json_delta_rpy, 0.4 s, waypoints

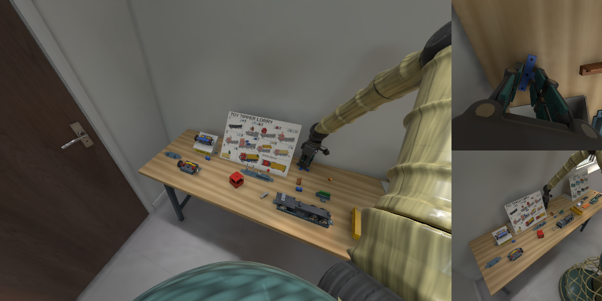R 621 -654 34, 0 0 -100, -36 93 1, 25. Base. Head -16 40. Camera 132 -24 676, 74 -21 -64, -27 -96 0

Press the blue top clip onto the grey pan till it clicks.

{"arm": {"position": {"x": 1.5, "y": 0.0, "z": -11.8}, "rotation": {"roll": 0.1, "pitch": 0.3, "yaw": 0.0}}, "base": {"forward": 0.2, "left": 0.0, "turn_left": 0.0}, "head": {"pan": 0.1, "tilt": 0.0}}
